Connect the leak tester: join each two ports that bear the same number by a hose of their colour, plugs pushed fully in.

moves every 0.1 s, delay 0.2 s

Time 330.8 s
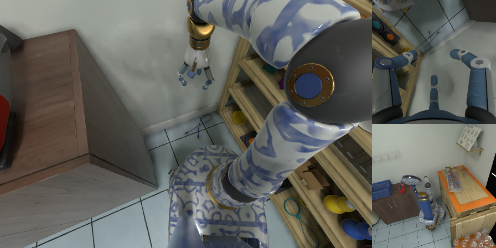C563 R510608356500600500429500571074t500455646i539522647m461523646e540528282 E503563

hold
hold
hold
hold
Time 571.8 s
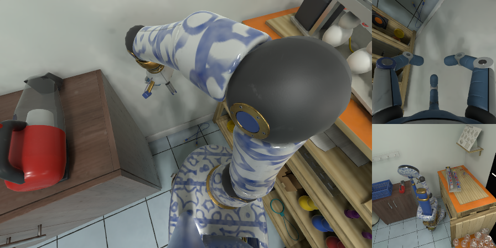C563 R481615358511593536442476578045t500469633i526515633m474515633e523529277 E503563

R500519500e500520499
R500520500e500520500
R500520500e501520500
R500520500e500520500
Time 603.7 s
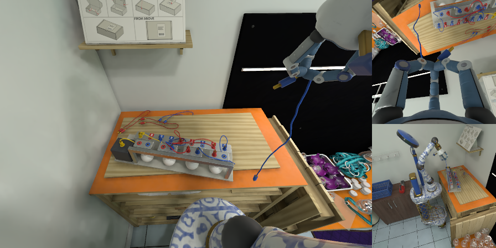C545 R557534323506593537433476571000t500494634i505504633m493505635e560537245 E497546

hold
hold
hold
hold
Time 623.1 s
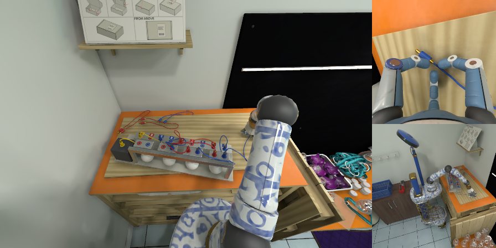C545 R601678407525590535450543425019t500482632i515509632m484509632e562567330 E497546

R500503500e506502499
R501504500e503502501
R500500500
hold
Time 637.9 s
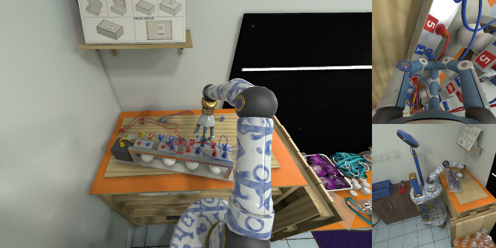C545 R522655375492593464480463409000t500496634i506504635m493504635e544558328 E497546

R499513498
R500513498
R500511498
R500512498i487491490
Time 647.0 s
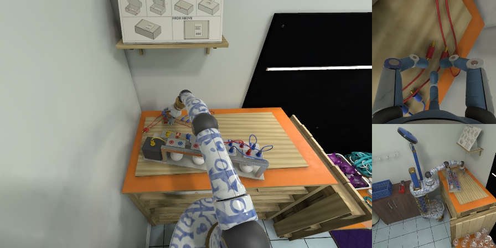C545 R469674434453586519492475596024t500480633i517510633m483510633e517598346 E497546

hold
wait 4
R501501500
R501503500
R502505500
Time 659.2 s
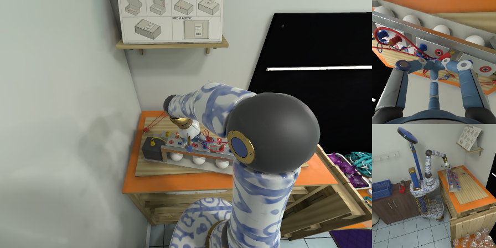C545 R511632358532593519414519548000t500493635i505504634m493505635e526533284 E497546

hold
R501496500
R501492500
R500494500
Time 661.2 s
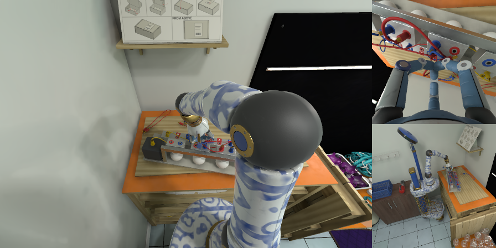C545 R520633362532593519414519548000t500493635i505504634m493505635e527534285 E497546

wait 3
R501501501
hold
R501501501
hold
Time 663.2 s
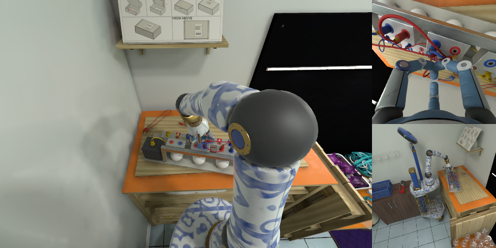C545 R520634363532593519414519548000t500494635i505504634m493505635e527534286 E497546

hold
R500501501
R500501501
R500501501
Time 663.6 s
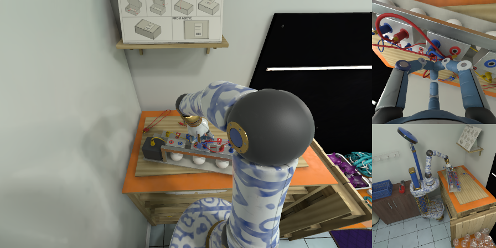C545 R520635363532593519414519548000t500494635i505504634m493505635e526534287 E497546

R500501501
R500501501
R500502501
hold
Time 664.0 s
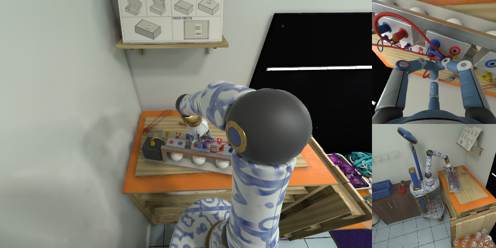C545 R520636364532593519414519548000t500493635i505504634m493505635e526534287 E497546

R500501501
R500501501
R500502501
R500500500
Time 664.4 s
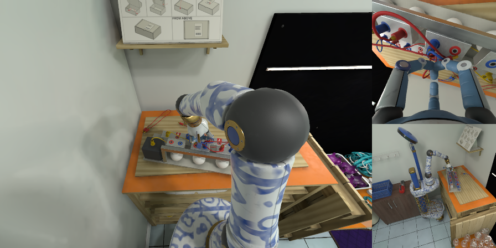C545 R520636364531593519414519548000t500493635i505504634m493505635e526534288 E497546

Rm509495494
Ri493495495
hold
hold
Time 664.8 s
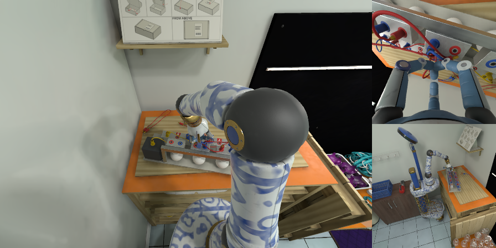C545 R520636364531593519414519548000t500493635i505504634m493505635e526534288 E497546

hold
R500499499i494496495m508495494
R500498498
R498498497
R495499497
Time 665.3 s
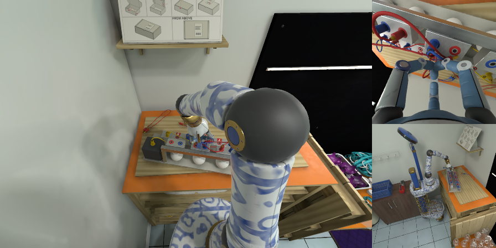C545 R520636363531593519414519548000t500493635i505504634m493504635e526534287 E497546

R494499497
R494497496
R493495496501500500500
R492495495
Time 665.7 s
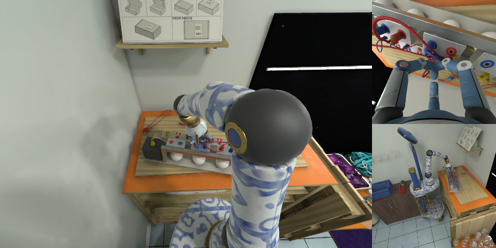C545 R518635362532593519414519548000t500493635i505504634m493504635e526534286 E497546

R491496494
R490497494
R489498494
R490499495
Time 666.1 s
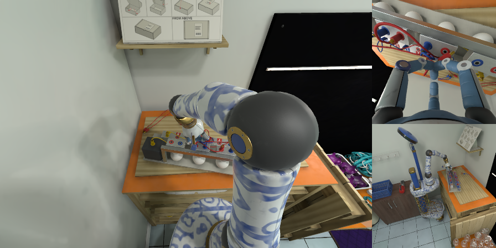C545 R514633360532593520414519548000t500493635i505504634m493504635e526534285 E497546

R494499497
hold
hold
R500500500
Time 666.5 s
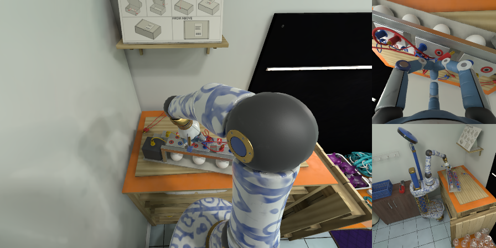C545 R511633358532593520414519548000t500493635i505504634m493504635e526534284 E497546

hold
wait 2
R500494500
R500490500
R500493500
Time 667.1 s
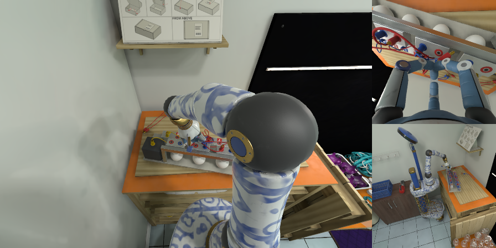C545 R511633358532593520414519548000t500493635i505504634m493504635e526533284 E497546

R500497500
hold
hold
hold
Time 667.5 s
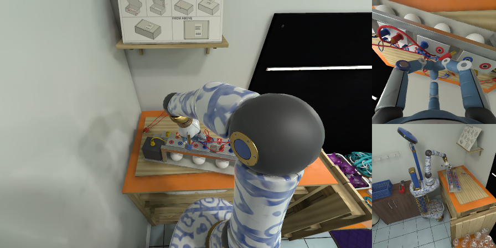C545 R511630358532593520414519548000t500493635i505504634m493504635e526533283 E497546

hold
hold
R507502502
R513505504
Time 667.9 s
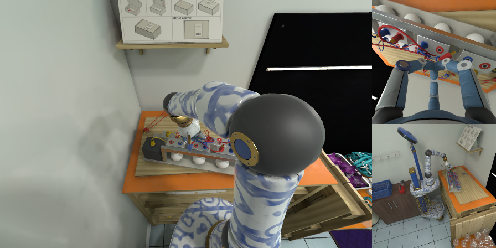C545 R511630358532593520414519548000t500493635i505504634m493504635e526533283 E497546

R515506505
R515505505
R515504506
R514504505
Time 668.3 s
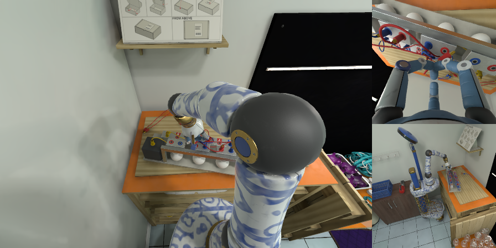C545 R516632360532593520414519548000t500493635i505504634m493504635e527533284 E497546

R509503503
hold
hold
hold
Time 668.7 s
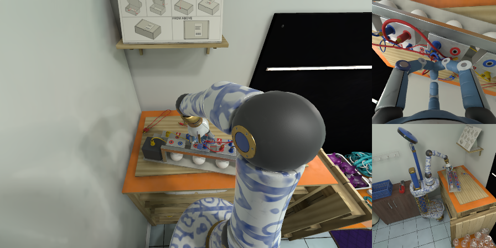C545 R521634362531593520414519548000t500493635i505504634m493504635e528533285 E497546

hold
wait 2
R500501501
hold
R500501501
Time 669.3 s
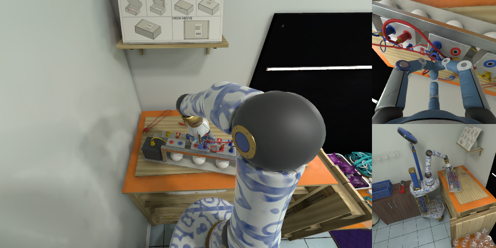C545 R520634362532593520414519548000t500493635i505504634m493504635e528533285 E497546

hold
hold
hold
hold
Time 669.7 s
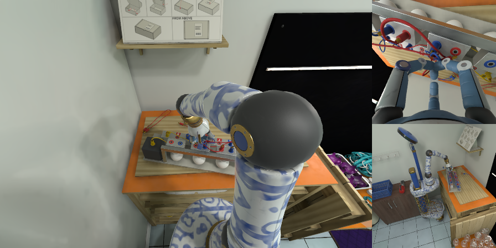C545 R520634362532593520414519548000t500493635i505504634m493504635e527534285 E497546

hold
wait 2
R500500501
hold
R500501501
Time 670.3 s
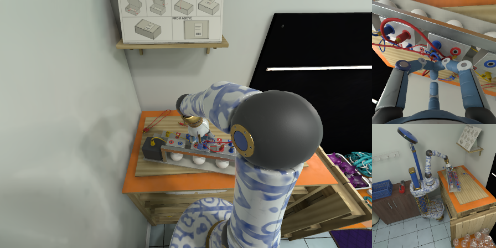C545 R520634362532593520414519548000t500493635i505504634m493504635e527534285 E497546

R500501501
R500501501
R501501501
R501501501
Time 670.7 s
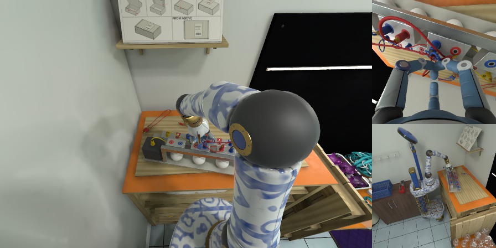C545 R520635363532593520414519548000t500493635i505504634m493504635e527534286 E497546

R500501501
R500501501
R500502501
R500502501
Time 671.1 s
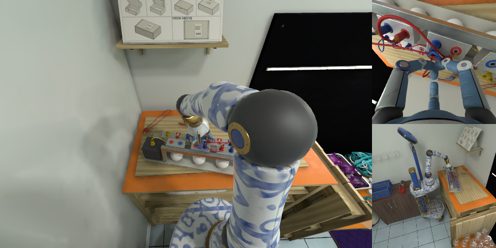C545 R520635363532593520414519548000t500493635i505504634m493504635e527534286 E497546

R500501501
R500501501
R500501501
R500501501
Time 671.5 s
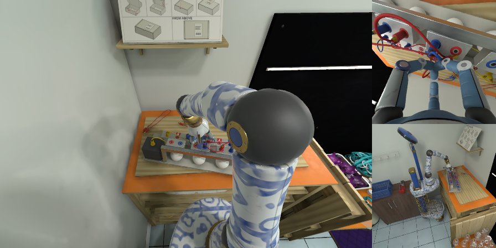C545 R520636364532593520414519548000t500493635i505504634m493504635e526534287 E497546

R500501501
R500500500
hold
hold
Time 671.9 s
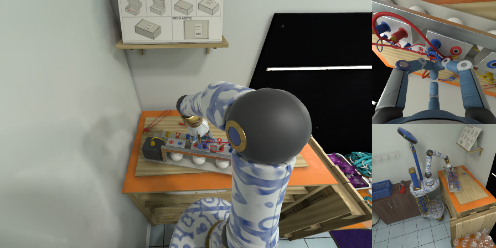C545 R520636364531593520414519548000t500493635i505504634m493504635e526534287 E497546

hold
hold
hold
R500499499
R500498498
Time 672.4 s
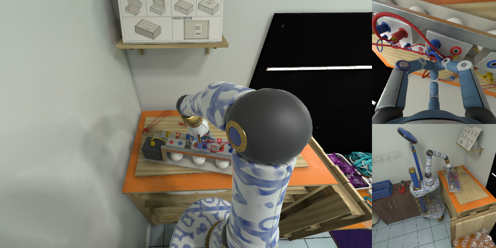C545 R520636364531593520414519548000t500493635i505504634m493504635e526534287 E497546

R497498497
R495499496
R494499496
R494497497
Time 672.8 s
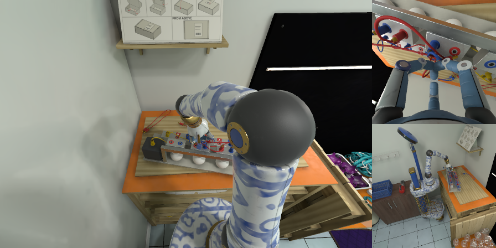C545 R519635362532593520414519548000t500493635i505504634m493504635e527534286 E497546

R492495496
R491494495
R490495495
R490496495
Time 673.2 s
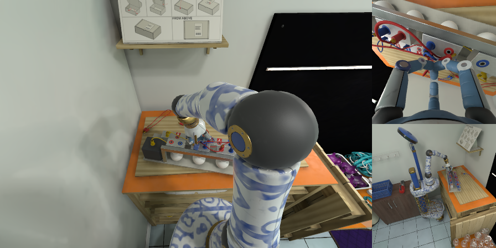C545 R516634361532593520414519548000t500493635i505504634m493504635e527534285 E497546

R489497494500499500500
R489499494
R494500497
hold
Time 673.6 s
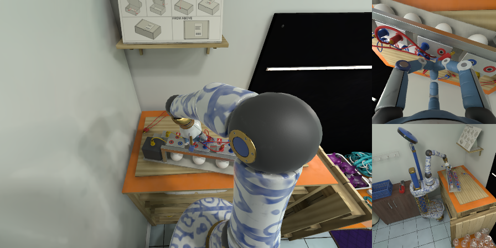C545 R511633358532593521414519548000t500493635i505504634m493504635e526533284 E497546

hold
hold
hold
hold
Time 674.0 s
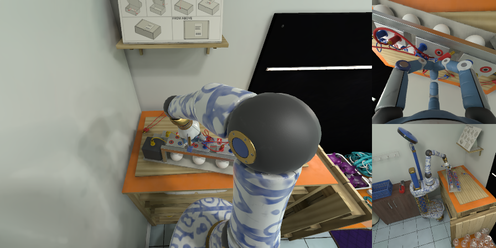C545 R511633358531593521414519548000t500493635i505504634m493504635e526533284 E497546

hold
R500495500
R500492500
R500494499
hold
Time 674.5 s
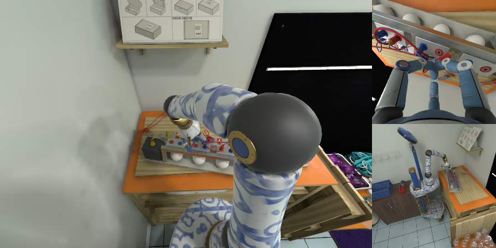C545 R511631358531593521414519548000t500493635i505504634m493504635e526533283 E497546

hold
hold
hold
hold
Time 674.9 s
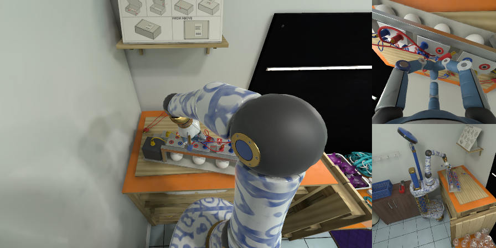C545 R511630358531593521414519548000t500493635i505504634m493504635e527533283 E497546

hold
hold
R500497501501506502500
R500493501502513506500
R501489501503522510500
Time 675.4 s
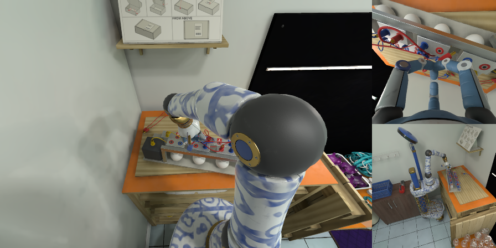C545 R511630358531593520414518548000t500493635i505504634m493504635e527533283 E497546

R502486501503530513500
R501486501501535514500i493495495m509495494
R501486501499537513500i492494494m510494493
R502487501496537510500t500508494i491494493m511494492
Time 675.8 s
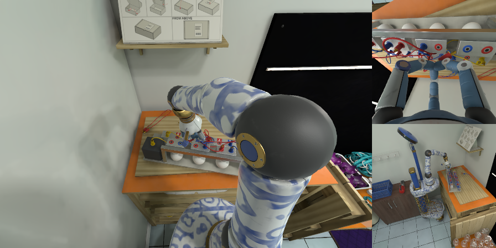C545 R511625358523596514437504577000t500493635i505504634m493504635e529533282 E497546

R502489500494537507500t500509493i490493492m511493491
R501492499491537504500t500510493m512493491
R501494497488537501500t500510492i489493490m513492489
R502497496485535495500
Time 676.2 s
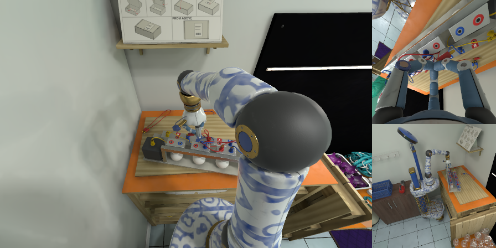C545 R511620358513599497488504599000t500493635i505504634m493504635e528534287 E497546

R502501494482533491500
R501505493481530487500m513492490
R501508492480527484500
R501514492482522484500
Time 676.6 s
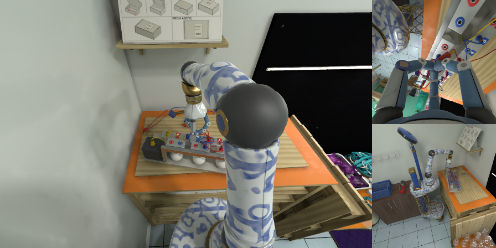C545 R512619354513594468540525588000t500494635i505504634m493504635e522540301 E497546

R501520494486517486500
R501517497493509492500t500508494i492494493m510494492
R501511499t500507495i494495495m508495494
R501505499500500500500
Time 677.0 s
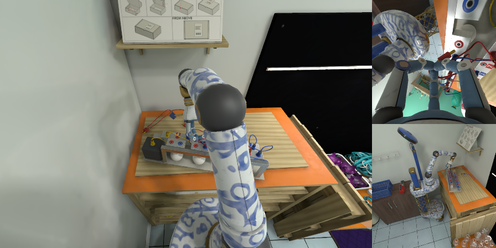C545 R512625351519579442570530564000t500494635i505504634m493504635e516548312 E497546

hold
hold
R500500500
hold
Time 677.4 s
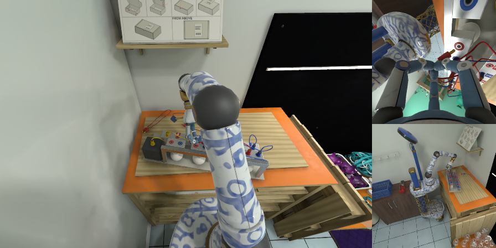C545 R512627351519579442571530564000t500493635i505504634m493504635e516548313 E497546

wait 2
R501504500
R501508501
R501510501
R502509501
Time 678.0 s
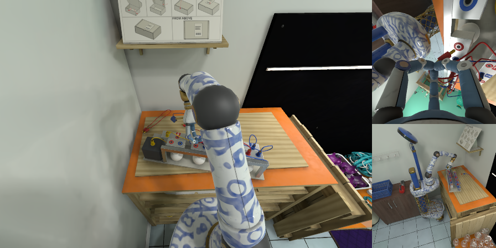C545 R513629351519579442571530564000t500493635i505504634m493504635e515549314 E497546

R502507500
R503505499
R503503499
R502502499
